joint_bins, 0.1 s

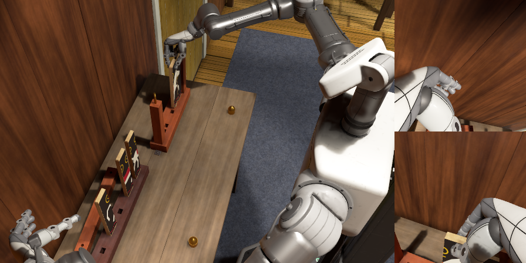R joints 58 78 -66 100 87 -33 38, 704 -349 265, -2 42 -91, 99 11 3, 1, tips 17 38 133, 18 61 135, 7 49 68, -11 47 60. L joints 31 52 27 104 85 -94 70, 619 435 488, 12 -91 -40, -92 -25 29, 104, tips 9 10 133, 25 -112 135, 7 -113 135, -11 -113 131. Torso joints 802. Base. Camera 155 692 1305, 25 -58 -78, -92 -39 0

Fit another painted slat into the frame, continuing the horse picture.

127 127 128 127 128 129 128 0 128 128 128 128 128 128 128 128 128 128 128 128 128 128 128 128 128 128 128 255 128 128 128 128 128 128 128 128 128 128 128 128 128 128 128 128
